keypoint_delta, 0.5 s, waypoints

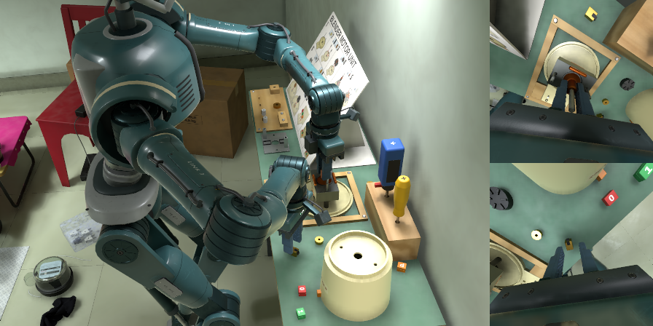R 44 890 802, 0 100 0, -54 0 -84, 30. L 133 840 982, 0 100 0, 33 0 -94, 17. Base. Camera 1734, -4 63 77, 100 7 0

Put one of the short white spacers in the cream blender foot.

R500500500 L499499501506499485496499514 B500500500
